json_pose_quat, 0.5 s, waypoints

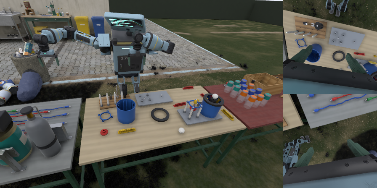R 223 -709 329, 0 0 -100, 0 -100 0, 110. L 433 0 389, 0 0 -100, 0 100 0, 110. Base. Camera 1426 -211 833, -78 21 -59, 22 97 4
{"right": {"position": [0.223, -0.709, 0.329], "rotation": [0.001, 1.000, 0.000, 0.001], "gripper": 0.110}, "left": {"position": [0.433, 0.000, 0.389], "rotation": [0.000, -0.001, 1.000, -0.001], "gripper": 0.110}, "base": [0.000, 0.000, 0.000]}

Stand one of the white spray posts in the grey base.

{"left": {"position": [0.433, -0.001, 0.389]}, "base": [0.009, -0.068, 0.003]}
